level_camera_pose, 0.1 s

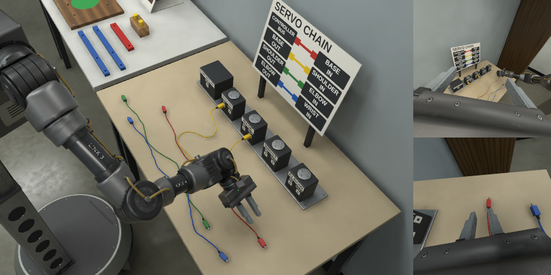R 147 1126 577, 53 65 -55, -72 0 -70, 26. L -399 546 1112, 91 29 -29, -32 5 -95, 110. Camera 1199, 0 78 62, 100 0 0
R537781394553565445428500430026 L400636528591529471468505405110

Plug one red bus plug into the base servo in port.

R540785385544565438418500443026
